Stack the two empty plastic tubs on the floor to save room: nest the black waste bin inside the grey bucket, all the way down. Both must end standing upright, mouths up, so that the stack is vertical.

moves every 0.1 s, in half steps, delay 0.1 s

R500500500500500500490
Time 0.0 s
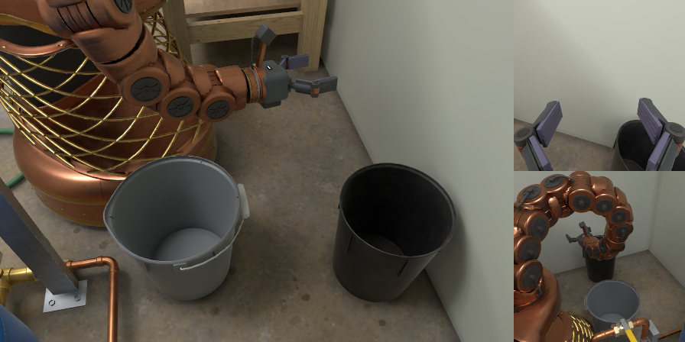C550 R528624415592507539539482410096e445568375

R507496495497500507500
R519490489495500513479
R532482480492500523500
R542476476489500530480
R543476474485500535500
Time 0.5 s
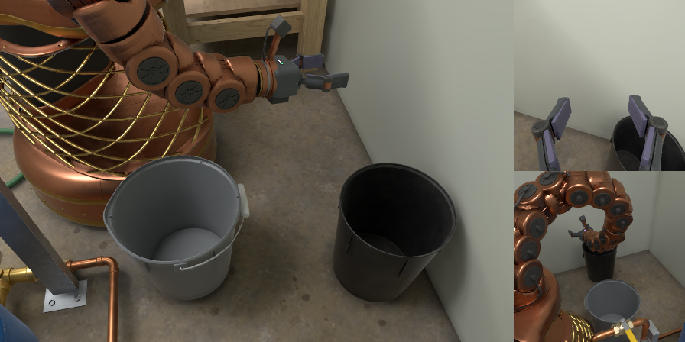C550 R533621412590520538542483411072e447560376

R545476473486502536487
R545476473486502536500
R545474473485502535482
R542474473485502535500
R543472474487502534500
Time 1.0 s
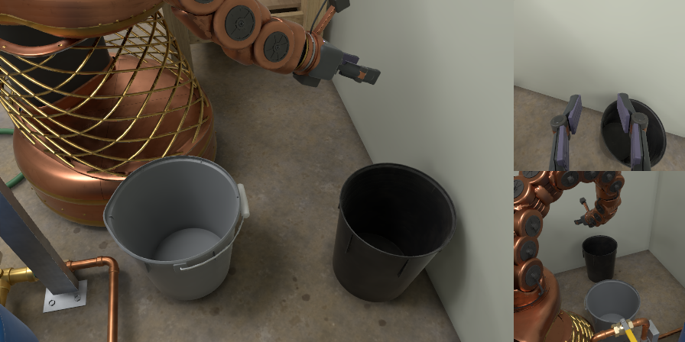C550 R545615405579551534546486412045e463534382

R540478477489502532500
R535482480488502528500e567446550
R521488488491502519500
hold
R500500500
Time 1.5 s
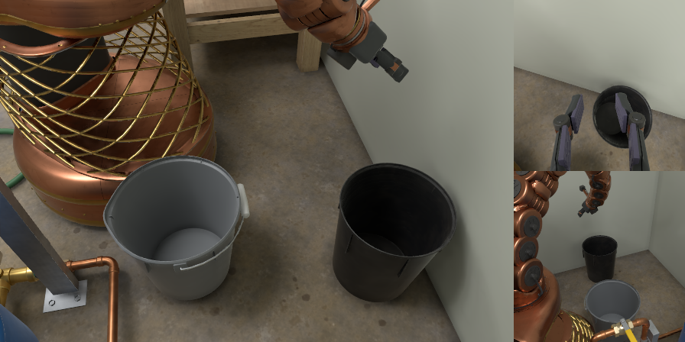C550 R554610399565570528548489413044e481516396

hold
hold
hold
R500506500
R500514500e502514499
R500524500e501524502
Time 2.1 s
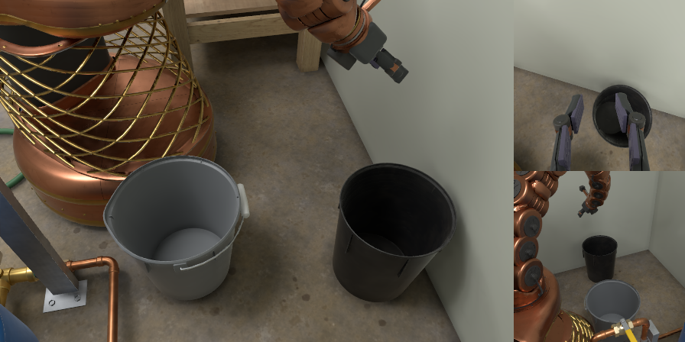C550 R554611400566570528548489413044e481516396

R498534501e501534502
R500542500e500540500
R500548500e500548497
R500550500e500550497
R500548500e502548499
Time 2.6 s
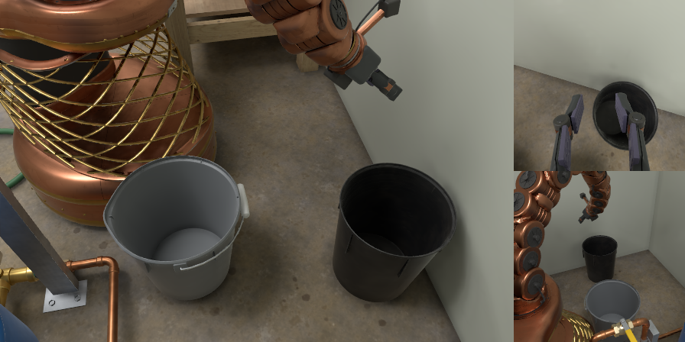C550 R554621400566570528548489413044e482526396

R500544500e500544500
R500542500e500542500
R500538500e500540500
R500540500e500540500
R498540501e500540500
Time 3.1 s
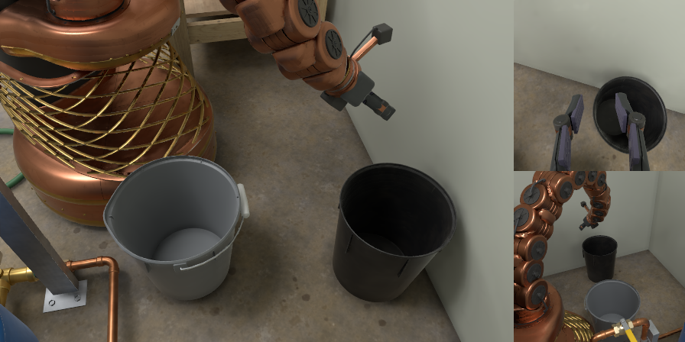C550 R554633400566570528548489413044e482537395

R500540500e500540500
R500542500e500542500
R500542500e500542500
R500538500e500540500
R500540500e500542500
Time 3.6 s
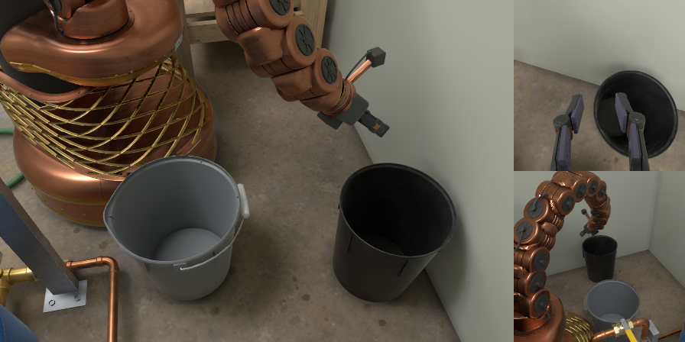C550 R554644400566570528548489413044e482548395

R500544500e500544500
R500542500e500542500
R500540500e500540500
R500542500e500542500
R500542500e500542500
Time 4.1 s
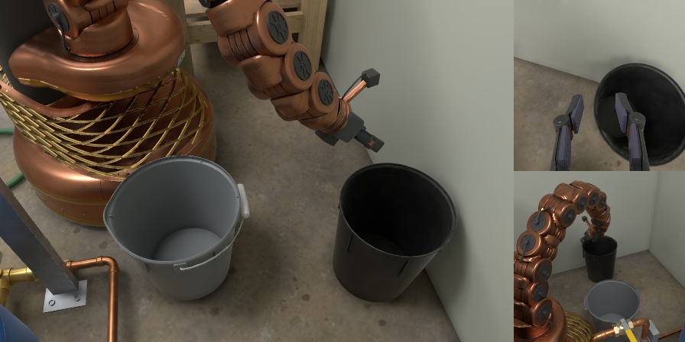C550 R554655400566570528548489413044e482559395

R500540500e500540500
R500540500e500540500
R500540500e500540500
R500540500e500540500
R500538500e500540500
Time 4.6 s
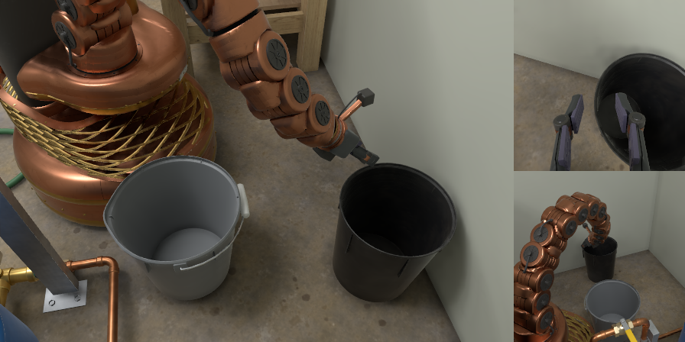C550 R554666400566570528548489413044e482570395

R500538500e498538501
R500532500e500534503
R500522500e498524504
R500512500e498514504
hold
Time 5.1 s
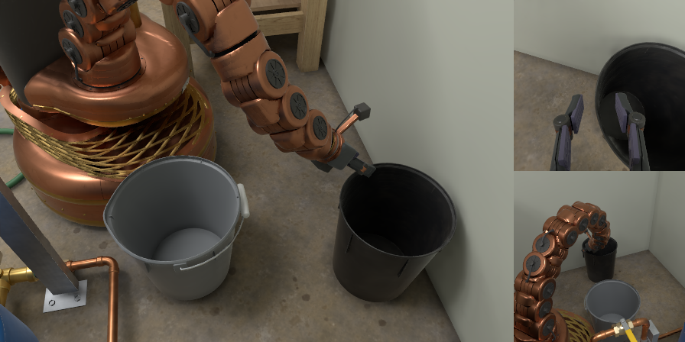C550 R554674400566570528548489413044e481579396

hold
hold
hold
R508526504
R516550508501500502486
R517556510
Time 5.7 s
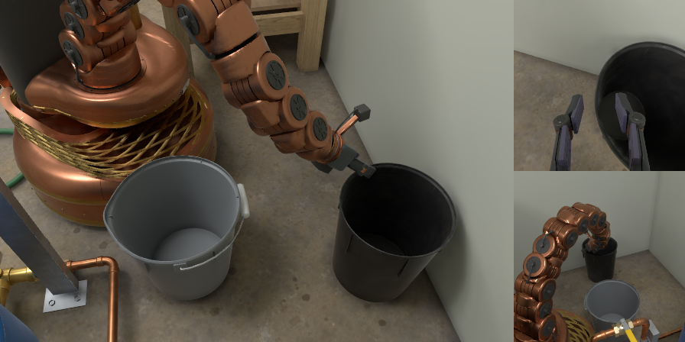C550 R554675400566570528548489413044e482581396

R513546508500500500500
R507526503
hold
hold
R500500500500500500470
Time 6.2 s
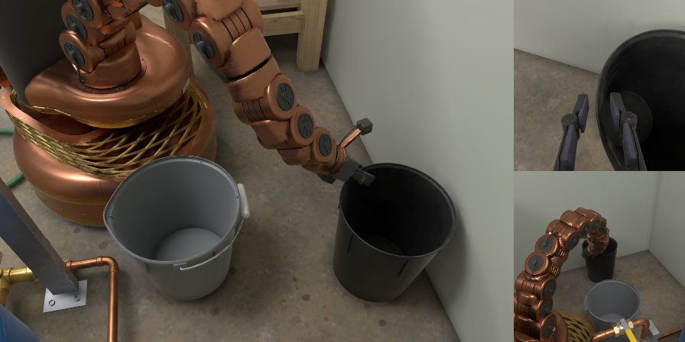C550 R557685401565570528549490413030e486589395

hold
hold
hold
hold
hold
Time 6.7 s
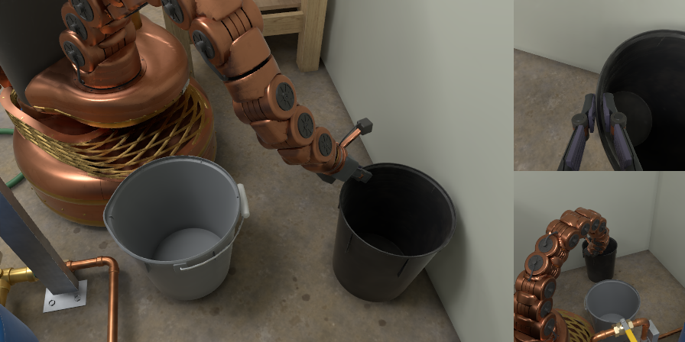C550 R557685401565570528549490413009e486589395

hold
hold
R500496500
R502474499493500497500
R502448499487500492500
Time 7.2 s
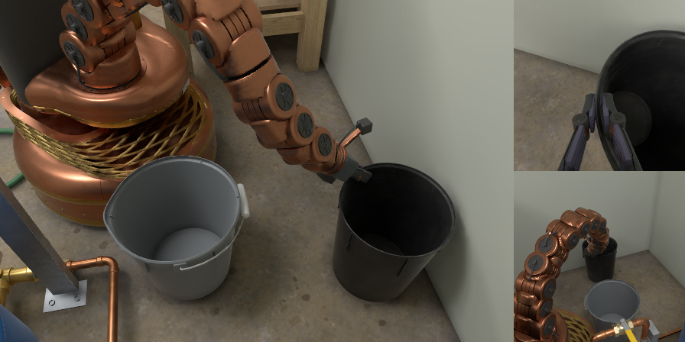C550 R557685401565570528549490413009e486589395

R501430502488500494500
R500428500491498494500
R502448499
hold
hold
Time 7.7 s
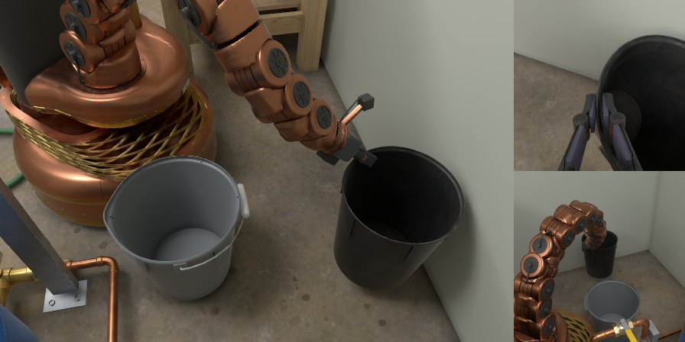C550 R557670401568570523548481414008e481577399

hold
hold
R499496498496500498500
R502492499496502498500
R508472504496512498500
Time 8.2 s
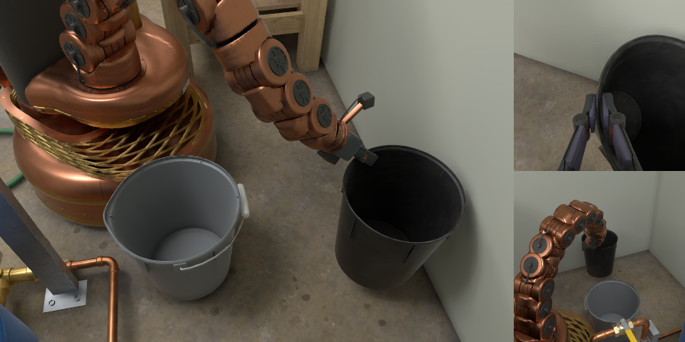C550 R557670401568570522548481414008e481577399

R512448511498524497500
R514428512498532497500
R515420514498534497500
R515420511498536497500
R516416508499536496500
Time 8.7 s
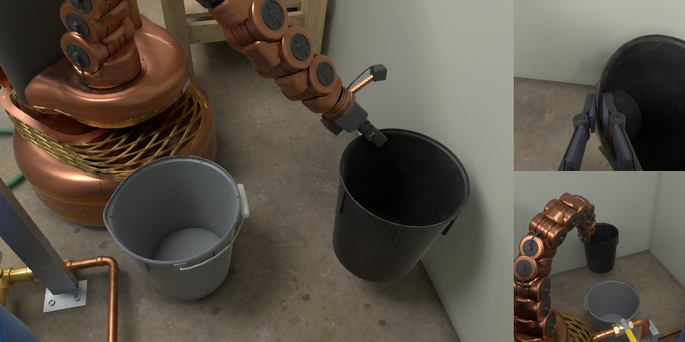C550 R560655404571570502523479405008e477566408

R512420506498536497500
R508418501498536497500e491450553
R506422498499538498500e508442570
R503418493496540498500e504446568
R497418492496540498500e491458550
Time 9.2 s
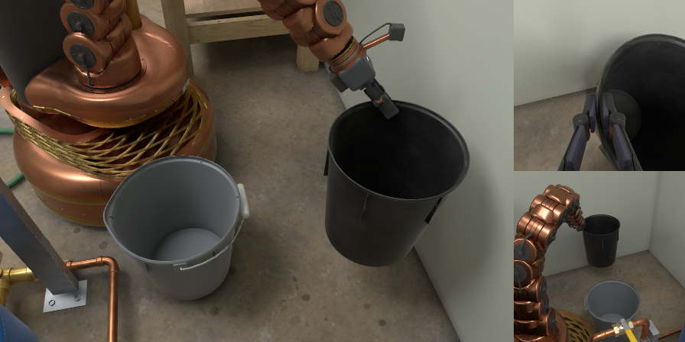C550 R561636404567571477488479403008e474554422

R495424489498538497500e495462545
R488430486496538498500e498464546
R481436487495538496500e498466546
R473442482495538496500e496470539
R465448478496538498500e495472535
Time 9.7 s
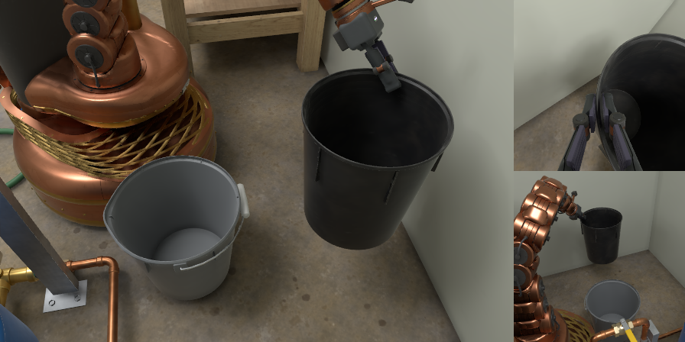C550 R558618402555570454455479413008e472544433

R459458477497538500500e497476531
R454466476496538501500e500482527
R448476475496538501500e500486524
R443482471496538501500e499488520
R439490469497538500500e501492512
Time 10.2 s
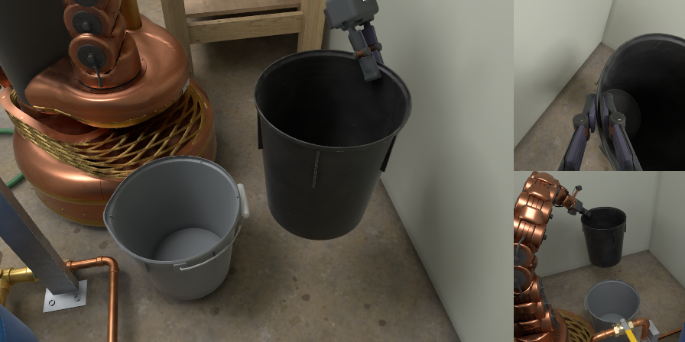C550 R546609396535570438427479435008e470539439

R437496469497540500500e503496508
R435498467497540502500e504500502
R431498465497540502500e503500498
R429500465497540502500e501500494
R426500464498540501500e500500490
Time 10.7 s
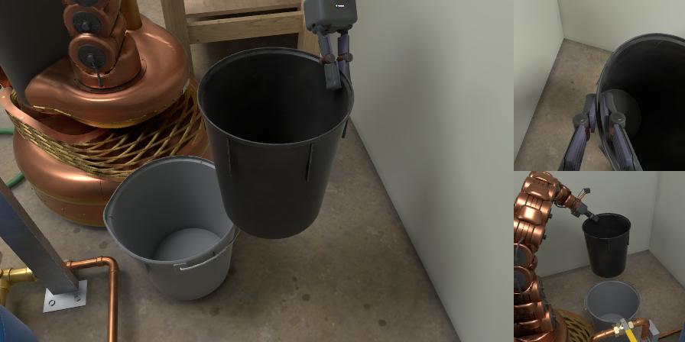C550 R529608387511570429409479465008e470537440

R425500463498540501500e498502484
R422500462497538502500e496502481
R416500461498538504500e494502477
R414498461500540503500e490502472
R413498463500540503500e488502469
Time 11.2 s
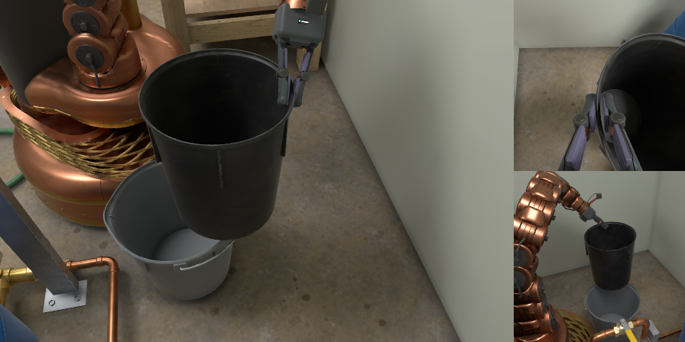C550 R509609377486570430402479499008e467537435

R410498463498540504500e487502468
R410500463500538503500e485502464
R410500466500538503500e482504464
R422498472500532503500e486500473
R436498479500526503500e491500480
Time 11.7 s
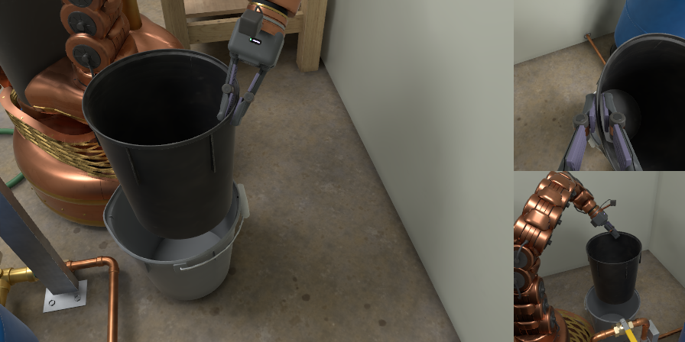C550 R486609368463570439408479532008e461538426

R462496488e496500488
R485498496501506504500e504502495
hold
hold
hold
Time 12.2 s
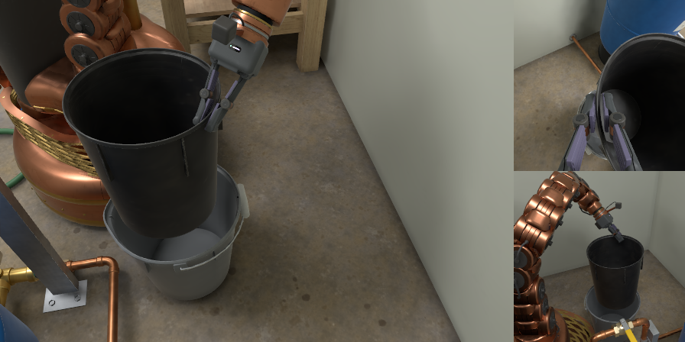C550 R479609366457570443411479541008e459537423

R501528504502500503500
R500562507505500504500
R499592508
R499604506507500503500
R501612504508500501500
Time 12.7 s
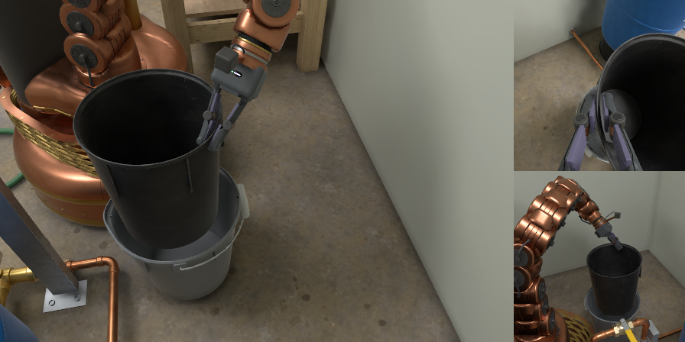C550 R479624367457570443411479540008e462543421

R500610503e536556475
R502610503506500501500e541558478
R500608503e544564479
R501602502e543564482
R500594500e543562484
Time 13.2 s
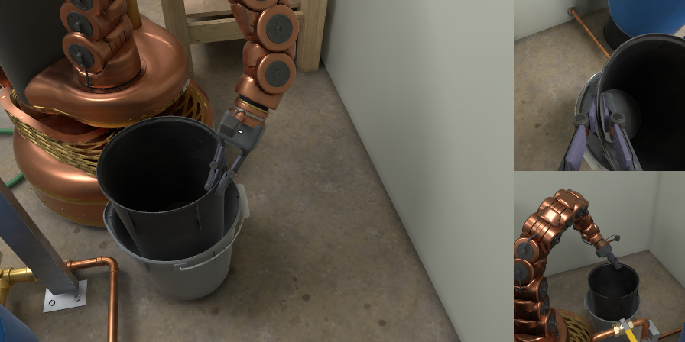C550 R479654367458572445411479540008e472559414

R500584503e540558487
R500574503e535552490
R500566503e533550491
R500556500502500503500e527544493
R501548502e523538494
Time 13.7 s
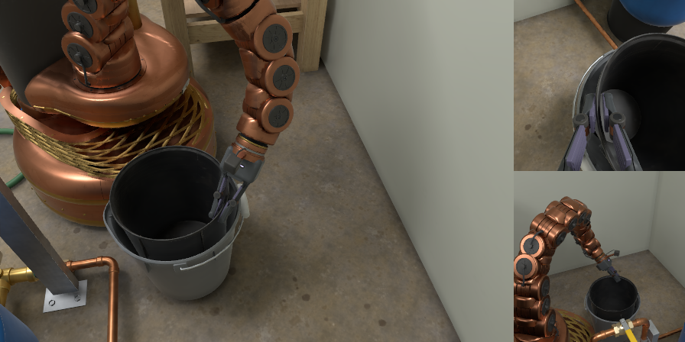C550 R479675367458572445411479540008e482574411

R501540502e518532495
R498528501e515524497
R498520501e510518498
R498510501e506510498
Re502506496
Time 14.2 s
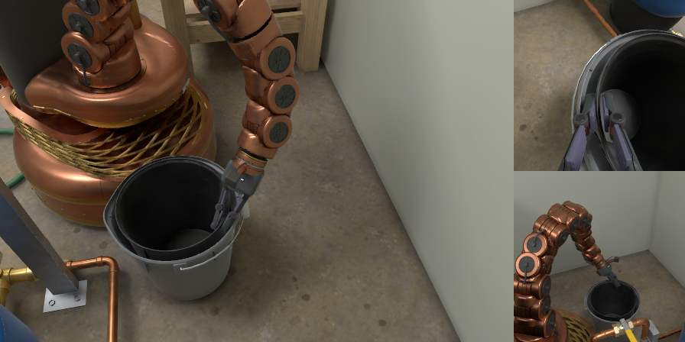C550 R479684367458572445411479540008e486582410

hold
hold
hold
R498502501501500502510
R498502501501500502506
hold
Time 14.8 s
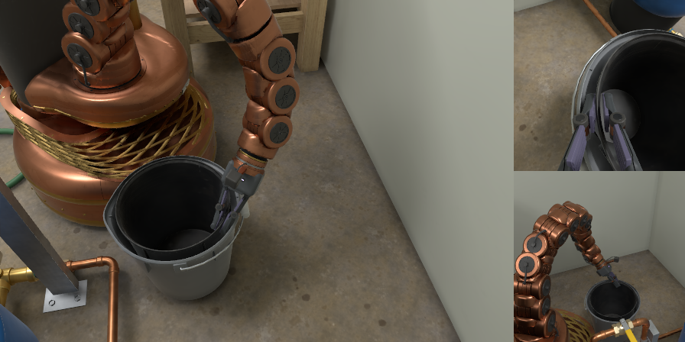C550 R479684367458572445411479540010e486582410

hold
R503492500
R509478506
R517458510502500499540
R522442514502500499540
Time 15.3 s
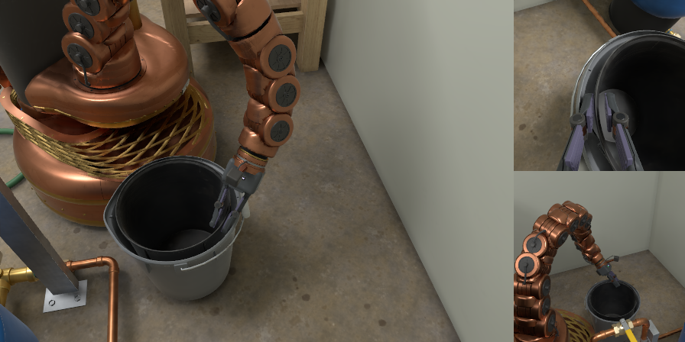C550 R480682368458572445411478540014e486581411

R527428518500500500540
R528418519498500501540
R528420519500502503540e493446532
R529428516500502500540
R520448511500500500540
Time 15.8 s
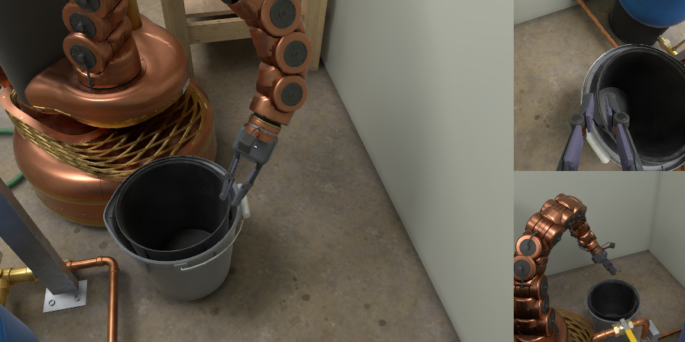C550 R487663372458573446411478539018e482567417

R509476506498500501540
R501494502500500503540
R500500500501500502540
R500500500500500500540
R500500500499500498535
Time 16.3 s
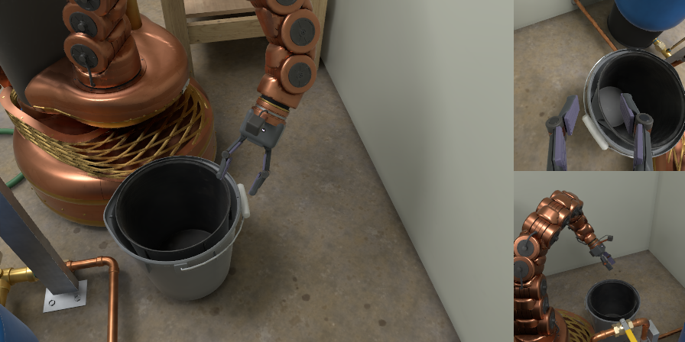C550 R489657374458573446411477539060e481563419

hold
hold
hold
hold
hold
